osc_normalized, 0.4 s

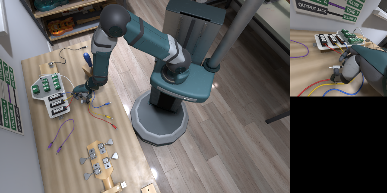R 319 -453 810, 41 -1 -91, -4 -100 0, 17, tips 17 25 107, 17 69 108, 7 43 74. Base. Camera 562 6 1712, -41 -12 -90, -35 94 3

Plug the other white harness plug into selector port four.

[0.001, -0.003, -0.050, 0.000, 0.000, 0.000, 0.65, 0.000, 0.000, 0.000, 0.000, 0.000, 0.000, 0.000, 0.000, 0.000, 0.000, 0.000, 0.000]
